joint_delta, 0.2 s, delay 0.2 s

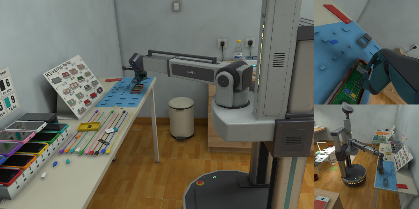R joints 39 89 177 -32 -69 60, 571 -522 810, -1 0 -100, -4 -100 0, 1, tips 18 33 104, 18 63 104, 7 34 83, -8 31 78, -18 32 69. Torso joints 517. Base. Camera 288 1174 1405, 9 -91 -40, -99 -7 -7

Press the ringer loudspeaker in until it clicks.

R509515484506492483501t500500500i500499500m500501503r500500499l500500500
